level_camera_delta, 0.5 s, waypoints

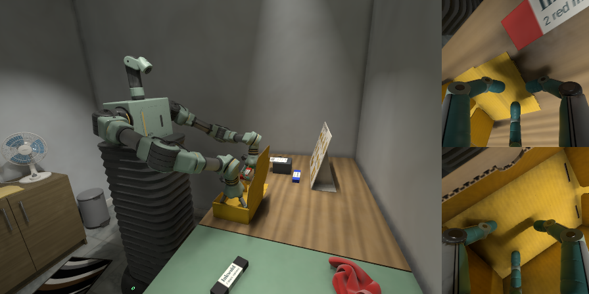R 37 539 843, 11 96 24, 99 -13 5, 70, tips 0 -43 144, 37 22 145, -36 22 144. L 149 534 1104, -8 98 -16, 42 18 89, 38, tips 0 27 133, 23 -14 133, -23 -13 133. Base. Camera 561, -2 28 96, 100 7 0

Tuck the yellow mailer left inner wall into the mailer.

R498516500501499499501t500500502i500500500m497500503 L503502497500500500499t500500500i500500500m501500500
